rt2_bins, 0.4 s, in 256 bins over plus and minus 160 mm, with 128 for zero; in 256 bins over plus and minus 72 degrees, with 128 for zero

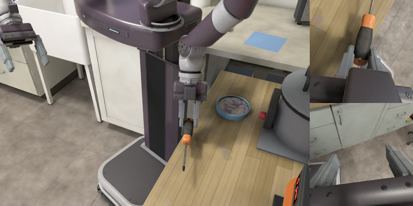R 392 -38 1064, 16 75 -64, 97 2 25, 94. L 132 369 914, 33 28 -90, 62 -79 -2, 30. Camera 635 744 1501, -54 -55 -63, -71 71 -2

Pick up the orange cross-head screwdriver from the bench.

0 128 128 128 128 128 128 0 173 128 153 133 126 100 200
